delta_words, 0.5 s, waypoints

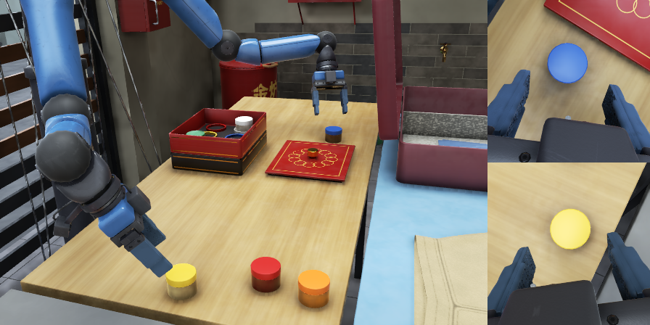R -159 438 660, 50 85 15, 27 1 -96, 78. L 259 437 1424, 2 85 -52, -100 0 -4, 78. Base. Camera 526, -1 39 92, 100 4 0

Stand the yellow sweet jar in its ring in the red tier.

R right 34 down 60 away 9 tipaway 0 close 34 L right 0 B500500500
